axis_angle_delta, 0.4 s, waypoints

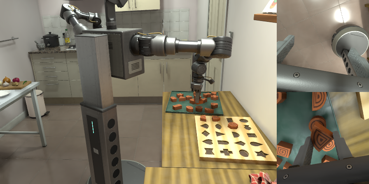R 349 -428 868, 0 0 -100, -94 -34 0, 40. L 371 517 1097, 0 0 -100, 0 -100 0, 110. Base. Camera -939 -1059 1433, 71 62 -34, 65 -76 -5

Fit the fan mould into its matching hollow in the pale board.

right position: -8.0 -6.5 0.1; rotation: -0.01 0.00 -1.00 31.8; gripper: 3.2
left position: 0.0 0.0 0.0
base: 0.0 0.0 0.0
